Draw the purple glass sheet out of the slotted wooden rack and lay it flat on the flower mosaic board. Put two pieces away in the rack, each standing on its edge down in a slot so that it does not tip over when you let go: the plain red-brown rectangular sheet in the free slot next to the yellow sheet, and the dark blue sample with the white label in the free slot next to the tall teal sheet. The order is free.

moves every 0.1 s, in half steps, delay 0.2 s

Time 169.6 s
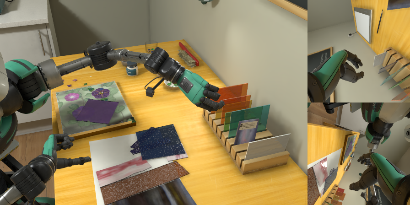C535 R441661421569538561434498575080t515499625i523595626m506595626r490540566l478539559e358666333 L545638451584547526475491596017t515470625i524437626m506437625r490459566l479461560e448634523

hold
hold
hold
hold
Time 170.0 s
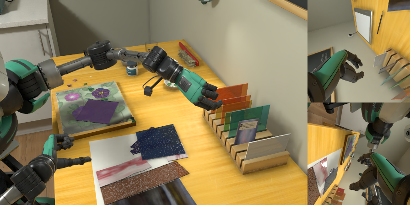C535 R441661421569538561434498576080t515499625i523595626m506595626r490540566l478539559e358666333 L544638451584548526475491596017t515470625i524437626m506437625r490459566l479461560e448634523

hold
hold
hold
hold
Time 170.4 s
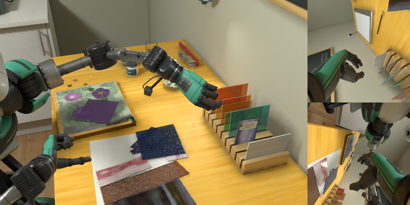C535 R441661421569538561434498576080t515499625i523595626m506595626r490540566l478539559e358666333 L544638451584548526475491596017t515470625i524437626m506437625r490459566l479461560e448634523

hold
hold
hold
hold
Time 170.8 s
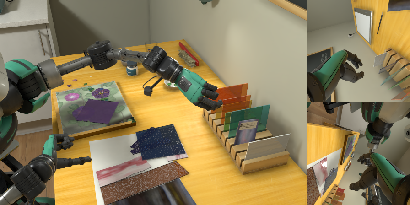C535 R441661421569538561434498576080t515499625i523595626m506595626r490540566l478539559e358666333 L544638451584548526475491596017t515470625i524437626m506437625r490459566l479461560e448634523

done
